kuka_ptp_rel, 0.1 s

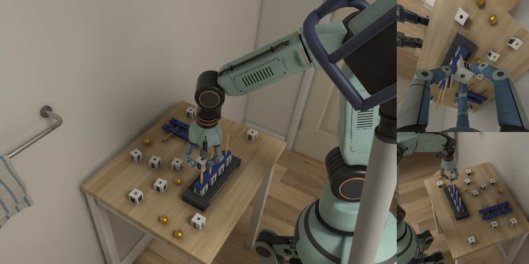R joints -17 -4 116 -6 55 27, 358 97 178, 5 -1 -100, 99 -14 5, 33, tips 0 -23 146, 22 12 147, -23 13 147. Torso joints 152. Base. Camera 101 727 880, 30 -69 -66, -91 -42 3

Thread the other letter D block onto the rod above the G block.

PTP_REL {A1 0.15, A2 1.40, A3 1.36, A4 -0.20, A5 -2.75, A6 0.21}
GRIP(18.1)
